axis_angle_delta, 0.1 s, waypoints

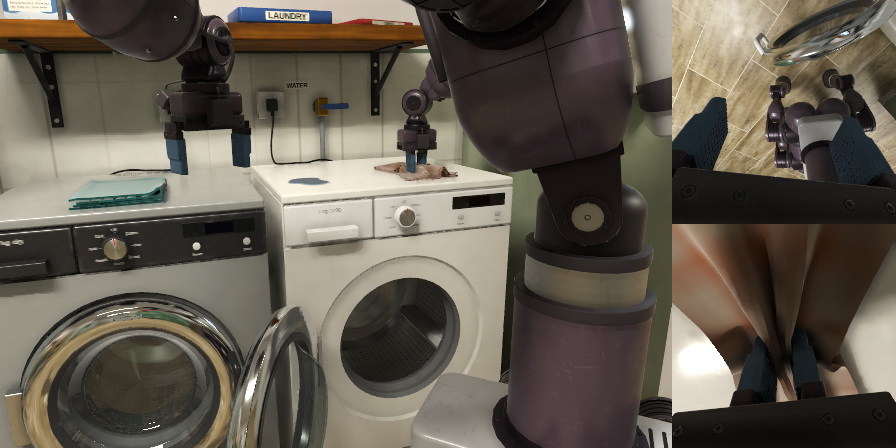R 471 -619 866, 1 -1 -100, -74 -68 0, 17. L 549 94 966, 1 0 -100, -34 -94 -1, 94. Camera 19 667 1056, 47 -85 -25, -88 -48 -3

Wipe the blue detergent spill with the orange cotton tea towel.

right position: 0.0 0.1 -0.3; rotation: 0.13 0.49 0.86 1.1; gripper: 0.9
left position: 0.1 0.0 -0.1
